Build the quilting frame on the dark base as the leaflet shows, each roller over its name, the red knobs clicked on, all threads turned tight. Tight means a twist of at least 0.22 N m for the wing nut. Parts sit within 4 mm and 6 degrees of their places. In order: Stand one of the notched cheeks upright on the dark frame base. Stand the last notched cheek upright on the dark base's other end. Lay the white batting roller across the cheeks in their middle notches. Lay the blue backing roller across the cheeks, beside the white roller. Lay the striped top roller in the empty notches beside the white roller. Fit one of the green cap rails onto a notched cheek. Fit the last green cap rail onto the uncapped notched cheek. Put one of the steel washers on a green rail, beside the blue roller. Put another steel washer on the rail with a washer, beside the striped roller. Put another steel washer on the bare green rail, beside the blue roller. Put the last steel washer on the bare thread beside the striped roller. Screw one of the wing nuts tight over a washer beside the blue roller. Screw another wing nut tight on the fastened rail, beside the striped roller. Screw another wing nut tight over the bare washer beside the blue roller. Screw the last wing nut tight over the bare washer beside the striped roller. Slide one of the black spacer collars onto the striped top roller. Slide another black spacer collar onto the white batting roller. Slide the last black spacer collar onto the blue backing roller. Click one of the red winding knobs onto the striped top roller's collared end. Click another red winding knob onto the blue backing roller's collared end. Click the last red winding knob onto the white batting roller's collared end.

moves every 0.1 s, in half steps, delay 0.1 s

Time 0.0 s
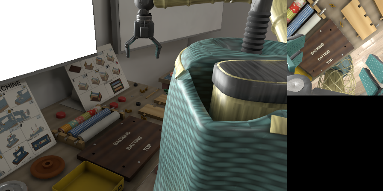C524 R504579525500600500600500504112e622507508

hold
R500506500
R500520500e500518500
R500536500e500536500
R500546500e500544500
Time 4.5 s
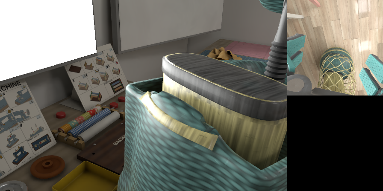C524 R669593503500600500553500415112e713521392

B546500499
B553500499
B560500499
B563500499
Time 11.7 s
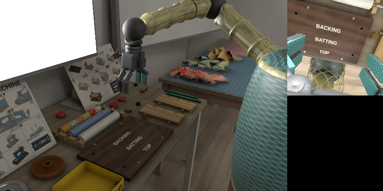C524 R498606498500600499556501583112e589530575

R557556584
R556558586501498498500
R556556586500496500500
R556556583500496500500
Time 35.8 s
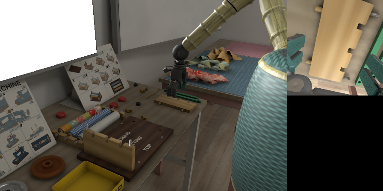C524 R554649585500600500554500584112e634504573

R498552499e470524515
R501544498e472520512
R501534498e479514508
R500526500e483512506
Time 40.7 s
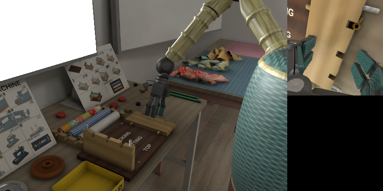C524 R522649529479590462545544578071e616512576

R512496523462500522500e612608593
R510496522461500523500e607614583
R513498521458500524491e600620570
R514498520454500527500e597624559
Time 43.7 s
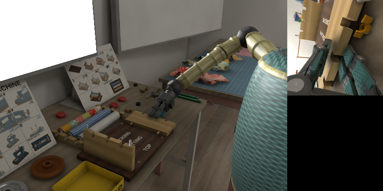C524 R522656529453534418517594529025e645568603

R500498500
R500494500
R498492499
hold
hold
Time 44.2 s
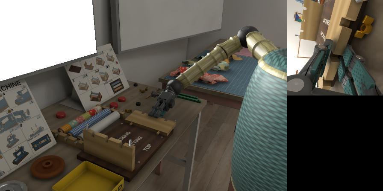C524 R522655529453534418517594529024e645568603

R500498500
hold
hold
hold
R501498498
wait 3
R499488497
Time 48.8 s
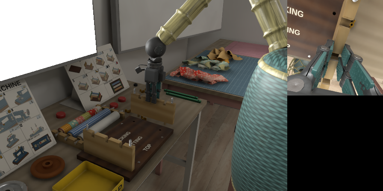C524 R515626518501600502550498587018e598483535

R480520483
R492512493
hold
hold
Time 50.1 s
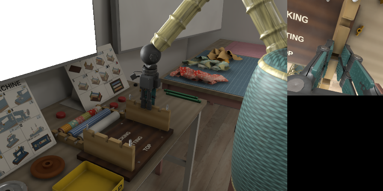C524 R512632516500600502550498587018e592485533

R500506500
R500508500
R500508500
R500506500e494506503
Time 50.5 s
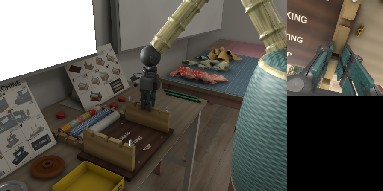C524 R512633516500600502550498587018e591486533

R500506500501500498500e494506503
R500508500
R500498500500500500500
hold
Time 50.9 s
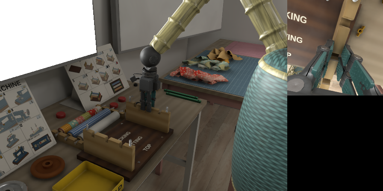C524 R512634516500600502550498587018e590486533

hold
hold
hold
hold
R500500500500500500518
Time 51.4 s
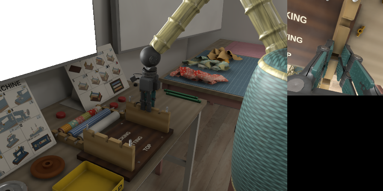C524 R512634516500600502550498587018e590486533

hold
hold
R501500498
R501498498
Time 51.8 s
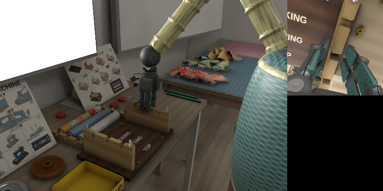C524 R512634516500600502550498587036e590487533

R500484500
R500468500
R491456495503490499500
R480454491506478501500
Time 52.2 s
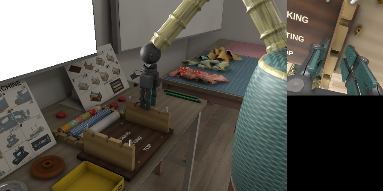C524 R512628516500600503547497588036e594484533

R466472487508464502500
R455492485511452502500e476510498
R450502487512446503500e467516497
R449504489512446503506e467516497
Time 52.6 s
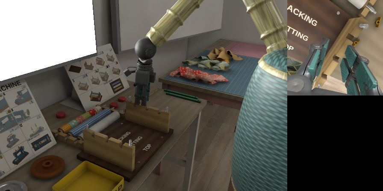C524 R502624513497599510515491598036e590486532

R447504488513446505500e467518497
R443508483513444505510
R439510481512446503500
R438512480512446503500
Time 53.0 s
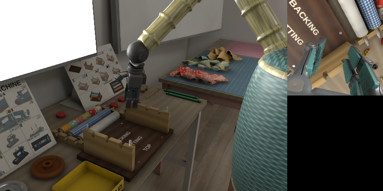C524 R490626510489598516474481595047e582490531

R438512483511446504500
R440514484511446504500e467528504
R444514486511446504500e470528508
R448516490511446504500e473528510
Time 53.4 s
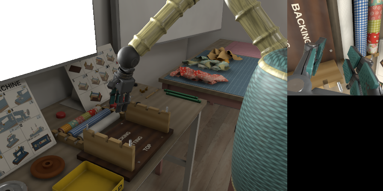C524 R477629506480596518439473574047e574496531

R454514492511450504500e478526510
R457514494511456504500e480524511
R469520498507470504500
R480526502503486502500
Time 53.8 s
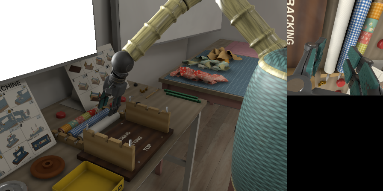C524 R468632505472594518420467550047e570501533

R491520504
R497506501499500502500
hold
hold
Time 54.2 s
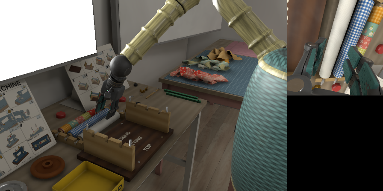C524 R466635505471594517419466547047e567504533

R500500500
hold
R499506502
R495520504
R489540507
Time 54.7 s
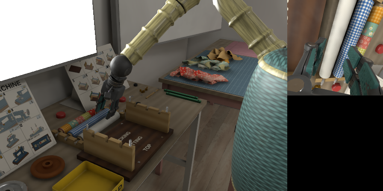C524 R466636506470594517419466547047e566505533

R483558509e467536501
R482564508
R483556509
R486544508499500502500
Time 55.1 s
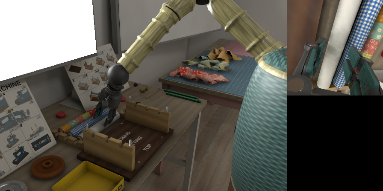C524 R463647507471594517419466547047e560511533

R490536506
R493526505
R496512502500500500500
R500502500
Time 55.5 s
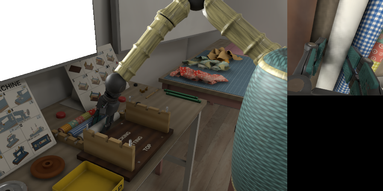C524 R460656509470594517419466547047e555516532

hold
R500500500500500500482
hold
hold
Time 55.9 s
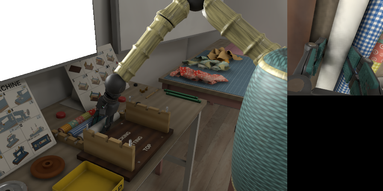C524 R460656509470594517419466547041e555516532

hold
hold
hold
R501484498
R501464498e519486511
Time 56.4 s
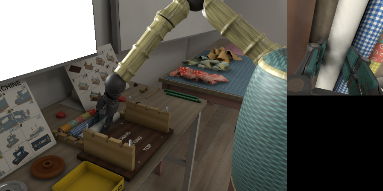C524 R460656509470594517419466547041e555516532

R503442495498500499500e528480516
R505424487498500496500e535472516
R510410476497500494500e538468515
R516404468496500491500e540466512
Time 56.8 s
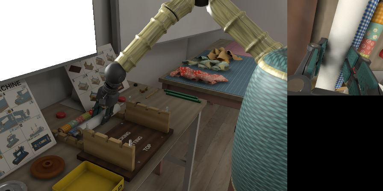C524 R462640506473595515418469548041e563510535

R525400466496500491500e543462509
R536404463496500491500e546462508
R553426457493500489500
R573454450492500486500
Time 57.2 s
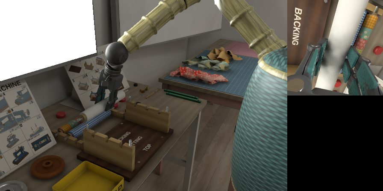C524 R470620498480597512416477549041e573501537

R586486448491500483500e530484513
R588506449489500482500
R580516454491500483500
R566516462494500487500
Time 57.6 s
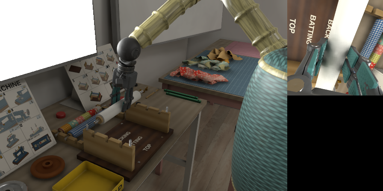C524 R488620487491599505414490550041e578498539

R541520473
R520524486e493510505
R506516497e493512508
R503506499498500499500e498504503
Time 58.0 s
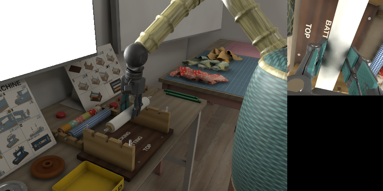C524 R494624484494600504414493550041e578499539

hold
hold
R500508500496500502500
R502518501493500505500
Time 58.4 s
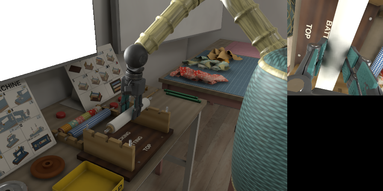C524 R494625483493600502414493550041e578499540

R502522501494500503500
R501518503
R501510503
R502506504
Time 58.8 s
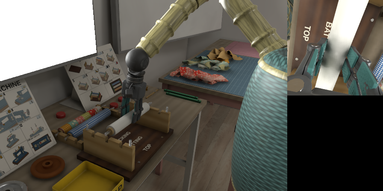C524 R494629484492600499414493550041e577501542

R502508504503500499500
R500516500504500498500
R499520497504500498500
R499520497504500498500
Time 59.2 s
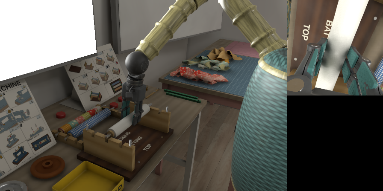C524 R494633484493600502414493550041e575502540

R501512498
hold
R500498500
hold
R500500500500500500510
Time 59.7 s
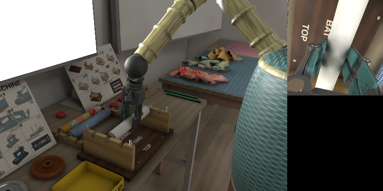C524 R494634484494600503414494550041e573502539

R500500500500500500507
R500498500
hold
R501496498
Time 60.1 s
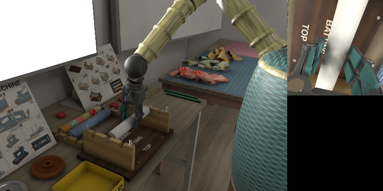C524 R494634484494600503414494550051e573502539

R501484498e510496506
R500466500e519490507
R490446506502500504500e526482503
R474436513503500506500
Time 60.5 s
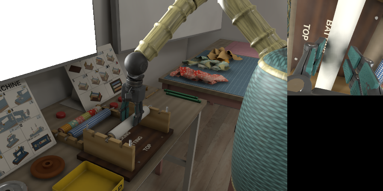C524 R494629484494600503414493550048e577500540

R448452534506500510500
R421480556510500515500e492500493
R410506563512500516500e476512490
R409522560511500518500e466520487
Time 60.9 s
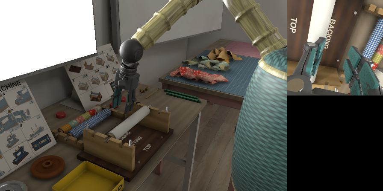C524 R483620492486599507415484550048e578498539

R414534561511500518500e459526487
R417540558510500515500e458530489
R427540554509500512500e460532493
R441536546506500510500
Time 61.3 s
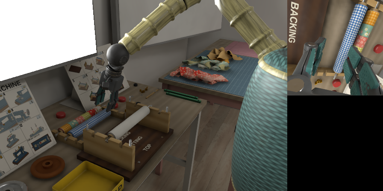C524 R462628506474596515417470548048e567507537

R462534529503500506500
R480530514502500504500
R491520504
hold
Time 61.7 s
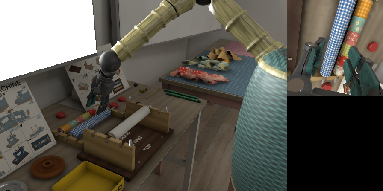C524 R454635512471594517418466547048e563511537

hold
hold
R496516502
R490534506
